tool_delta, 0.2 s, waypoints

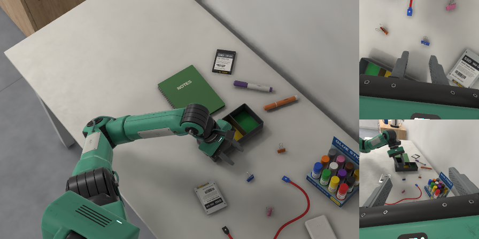R 261 1389 445, -28 16 95, 88 -35 32, 110. L 27 1646 849, 53 84 -15, -61 25 -75, 40. Camera 1760, -7 86 51, 100 9 0

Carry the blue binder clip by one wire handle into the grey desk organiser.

R500500500500500500500 L493511528492495503497
